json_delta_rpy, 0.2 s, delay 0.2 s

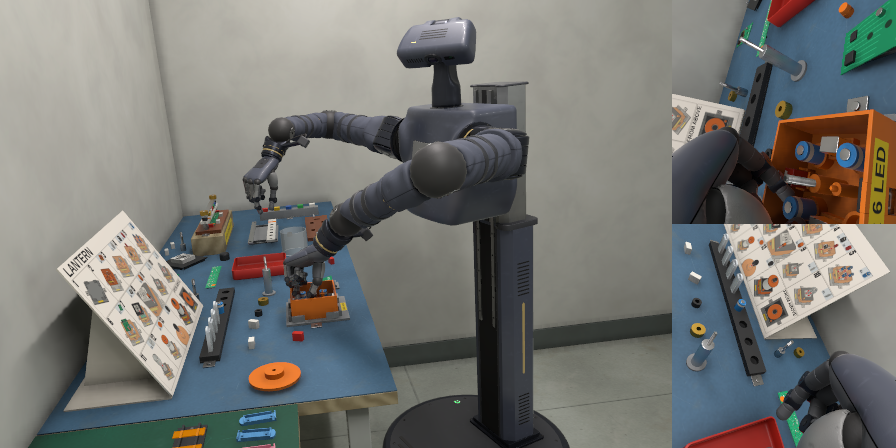R 451 -290 191, 0 0 -100, 91 42 0, 14, tips 15 27 124, 16 68 125, 6 43 74, -10 40 66, -22 39 60. L 491 47 47, 31 11 -94, -42 91 -3, 6, tips 16 -32 124, 16 -61 125, 7 -45 63, -10 -43 56, -22 -42 51. Base. Camera 904 1241 555, -38 -89 -26, -91 41 -9

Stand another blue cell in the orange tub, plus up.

{"left": {"position": {"x": 0.6, "y": 0.2, "z": 16.3}, "grip": 0.13, "thumb": {"thumb_x": 0.0, "thumb_y": 2.4, "thumb_z": 0.0}, "index": {"index_x": -0.2, "index_y": -1.9, "index_z": 0.3}}}
